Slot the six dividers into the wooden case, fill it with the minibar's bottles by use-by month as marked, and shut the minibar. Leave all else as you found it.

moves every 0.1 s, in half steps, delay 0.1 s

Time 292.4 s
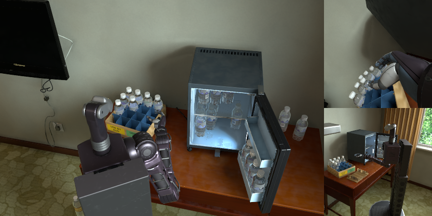C540 R485794579431504573573501569042t512512605i520567605m505566605r491534555l482533550e502811468

R536498469
hold
hold
R498502502
R498502500500500498500
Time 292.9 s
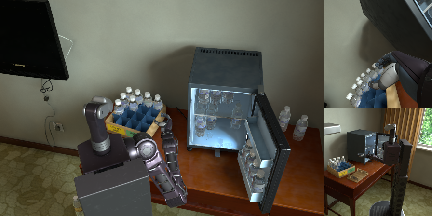C540 R489794576431504573573500569042t512512605i520567605m505566605r491534555l482533550e507809463

R498500500
hold
B501503494
B505510481
B509517465
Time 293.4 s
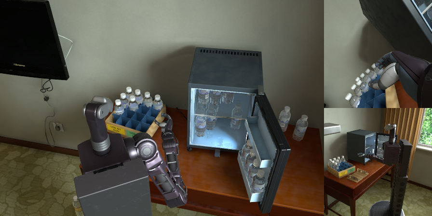C540 R491794575433504574574500567042t512512605i520567605m505566605r491534555l482533550e505809462

B512524452
B514529442
B517533434
B518535430
B518534431
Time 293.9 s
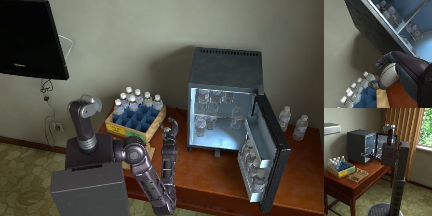C540 R500794564452504587587500549042t512512605i520567605m505566605r491534555l482533550e489809451

B516531436
B514527444
B511523455
B508516469
B504508483
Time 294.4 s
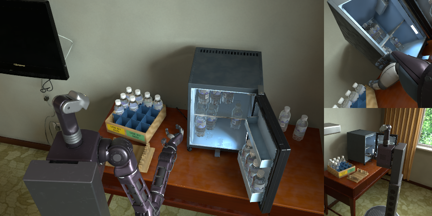C540 R507794553470504595595500530042t512512605i520567605m505566605r491534555l482533550e474808444

hold
hold
hold
hold
R500500502
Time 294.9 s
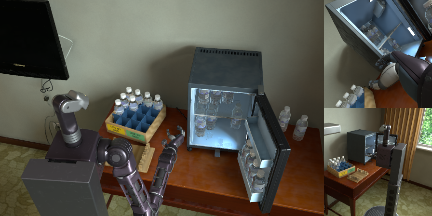C540 R507794553470504595595500530042t512512605i520567605m505566605r491534555l482533550e474808444

R521502497500504500500
R548506492500508500500
R573508488500510500500
R592510485500512500500
R598508482498514500500
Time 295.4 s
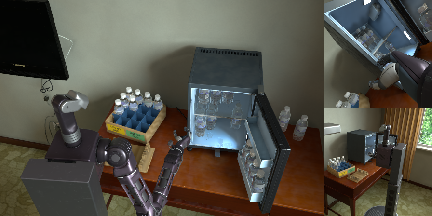C540 R522796551476504597597500524042t512512605i520567605m505566605r491534555l482533550e481806444

R594508483498516500500
R577506487498514500500
R556504491500510500500
R529502495
hold
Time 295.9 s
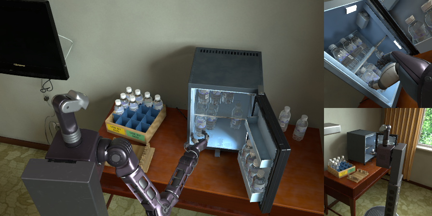C540 R540797548486505599599500514042t512512605i520567605m505566605r491534555l482533550e488802445

hold
hold
R498500502
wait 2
R497502504
hold
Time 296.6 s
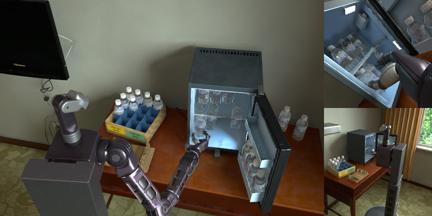C540 R540797548486505599599500514042t512512605i520567605m505566605r491534555l482533550e488803445

R497502504
hold
hold
hold
R505498521
R509498544
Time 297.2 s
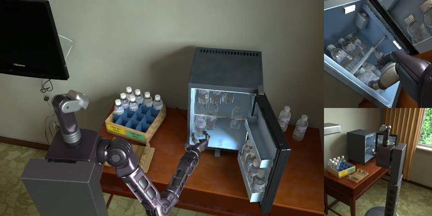C540 R540798549486504599599500514042t512512605i520567605m505566605r491534555l482533550e488803447

R512500561
R515500569
R516500572500502500500
R516498572502502500500
R514498571
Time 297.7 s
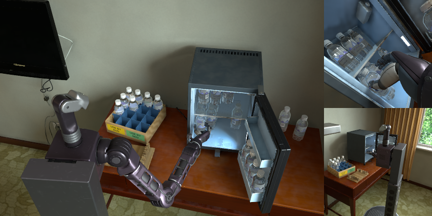C540 R545798567486503599599500514042t512512605i520567605m505566605r491534555l482533550e492804464

R515498569
R508500560
R502500549
R497498540
R494498534
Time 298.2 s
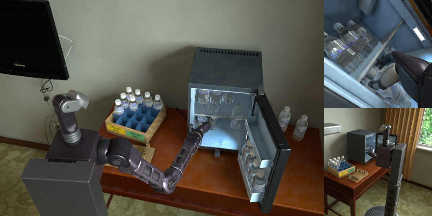C540 R547798583486503599599500514042t512512605i520567605m505566605r491534555l482533550e494802479

R494500521
hold
hold
R498498498
hold
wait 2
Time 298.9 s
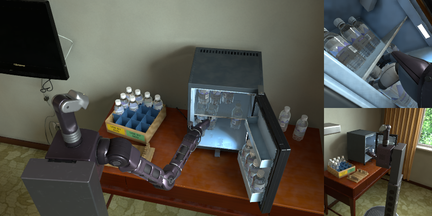C540 R547798584486503599599500514042t512512605i520567605m505566605r491534555l482533550e493802482

R498498498
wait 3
Rt500505500i500495500m500495500
hold
Rt500505500i500495500m500495500
Rt500505500i500495500m500495500
Rt500505500i500495500m500495500
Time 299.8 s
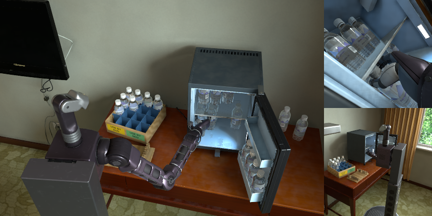C540 R547798584486503599599500514030t512518605i520560605m505560605r491534555l482533550e493802482

Rt500505500i500495500m500495500
Rt500500499i500499500m500498500
Rt501508498i500496499m500498499
Rt502516496i499493498m500495498r500500498l500500498
Rt502521494i499490497m500492497
R495494491r500500497
R494490477i499489497m499492497l501500498
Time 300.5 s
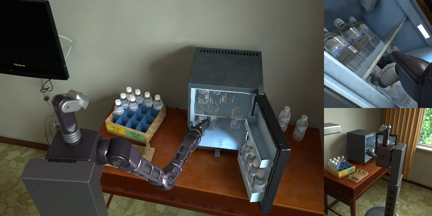C540 R546798584486504599599500514023t512522604i520558605m506557605r491534553l482533548e493803481

R491488460m499492497r500500498
R487490445r500500498l501500498
R485492435
R485494433t504519495r500500498l500500498e498502431
R485496431
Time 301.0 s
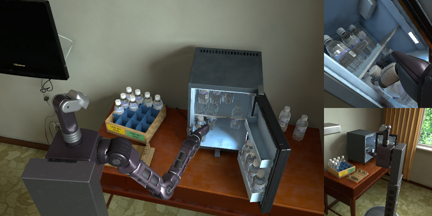C540 R544796568487504599599500513023t511522604i520558605m505556605r492533550l482533545e491805467

R484496428
R483494422t505519494r500501498l500501499
R482490412496500497500
R484468416494500499500
R490432439496500499500
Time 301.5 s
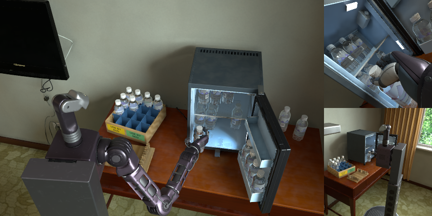C540 R540792547487507599599500513023t512522604i520558605m505556605r492534548l482534543e488803447

R495406459
R497396469e531468471
R497392471e537464476
R499392471500502500500e538464482
R499392469e539460484
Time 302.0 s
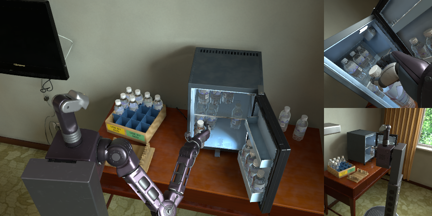C540 R540765538488507599599500512023t512522604i520558605m505556605r492534548l482534543e495795439

R497394469e541456485
R497396471e543454487
R497394471500502498500e544450491
R497394471
R497394471
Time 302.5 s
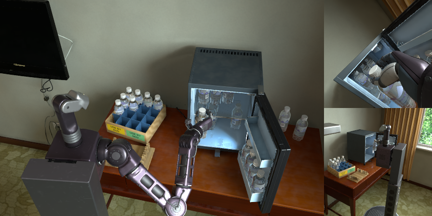C540 R540739530489508599599500511023t512522604i520558605m505556605r492534548l482534543e506783436

R499394471
R499398471
R496410475e533452510
R497430481502502500500e525460508
R498458489
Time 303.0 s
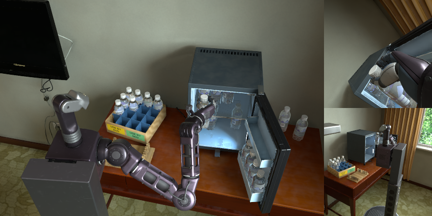C540 R540717524489507599599500511023t512522604i520558605m505556605r492534548l482534543e515770439

R497480495
hold
hold
hold
R498498502
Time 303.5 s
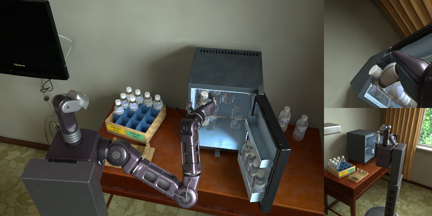C540 R540716523490507599599500510023t512522604i520558605m505556605r492534548l482534543e516769439

hold
R497498504
hold
R497498504
hold
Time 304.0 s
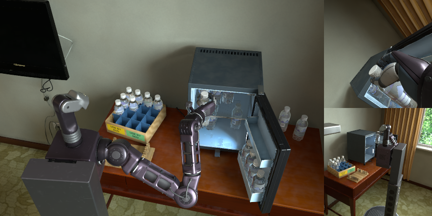C540 R540716524490507599599500510023t512522604i520558605m505556605r492534548l482534543e516769440

hold
hold
R483512517500492500500
R468528535500482500500
R453542553500474498500
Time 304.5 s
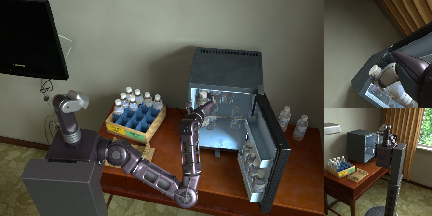C540 R536720528482507598598500518023t512522604i520558605m505556605r492534548l482534543e516770440

R442552565502468498500
R435558572502466500500
R435558574502466500500
R433556572502468500500e504504513
R429558571502472500500e507502519
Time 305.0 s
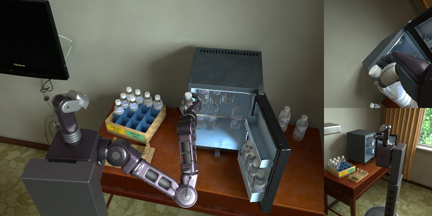C540 R521733545457505590590499543023t512522604i520558605m505556605r492534548l482534543e515774442

R425556571502478500500e509506532
R425552571502482500500
R423550570502486500500
R424552568502488500500
R420550568502490500500
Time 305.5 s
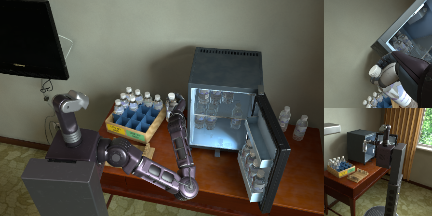C540 R502747562443502582582498557023t512522604i520558605m505556605r492534548l482534543e515779455

R420550566502492500500
R420548566502494500500
R420548568502494500500
R419548570502492500500
R420548568502492498500
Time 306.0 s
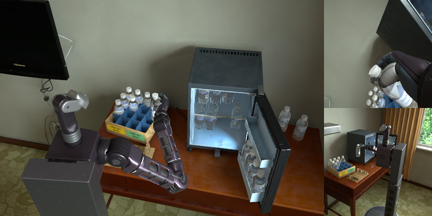C540 R480762582437500578578498563023t512522604i520558605m505556605r492534548l482534543e504795475

R420548566502492498500
R418548565502492500500e437534558
R418550565502492500500e438528556
R420548566502494500500
R422548566502494500500
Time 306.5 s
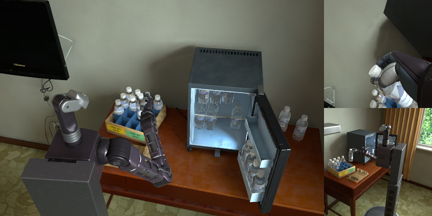C540 R461774597433499574574496567023t512522604i520558605m505556604r492534548l482534543e487804490

R426544565502494500500
R437538562
R450528558500498500500
R460518554
R467514549
